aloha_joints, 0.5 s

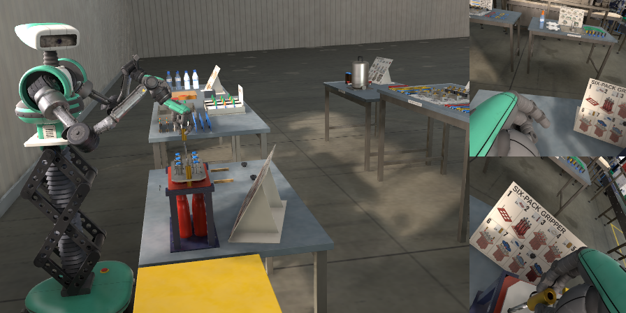R joints 39 40 -9 98 30 -93 23, 555 -368 380, 0 -1 -100, 97 -25 0, 10, tips 15 35 124, 24 60 125, 5 59 125, -10 43 56, -22 42 51. L joints 46 25 -37 125 30 -88 89, 479 -4 469, 21 -67 -72, -95 -30 0, 32, tips 15 -14 124, 15 -79 126, 6 -43 74, -10 -40 66, -21 -39 60. Torso joints 357. Base. Camera 532 -2212 799, 11 95 -28, 99 -13 -5
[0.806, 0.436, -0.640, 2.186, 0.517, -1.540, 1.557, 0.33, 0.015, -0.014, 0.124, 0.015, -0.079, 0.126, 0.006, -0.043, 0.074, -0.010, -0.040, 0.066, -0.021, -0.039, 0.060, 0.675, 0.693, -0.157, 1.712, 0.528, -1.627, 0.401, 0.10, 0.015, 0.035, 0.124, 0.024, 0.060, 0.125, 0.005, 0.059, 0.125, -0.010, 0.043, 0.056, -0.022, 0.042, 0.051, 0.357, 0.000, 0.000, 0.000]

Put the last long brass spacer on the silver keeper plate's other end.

[0.807, 0.435, -0.641, 2.183, 0.517, -1.539, 1.556, 0.33, 0.015, -0.014, 0.124, 0.015, -0.079, 0.126, 0.006, -0.044, 0.074, -0.010, -0.040, 0.066, -0.021, -0.039, 0.060, 0.640, 0.686, -0.161, 1.707, 0.514, -1.589, 0.407, 0.00, 0.016, 0.050, 0.119, 0.022, 0.051, 0.122, 0.005, 0.052, 0.122, -0.010, 0.044, 0.056, -0.021, 0.042, 0.051, 0.357, 0.000, 0.000, 0.000]
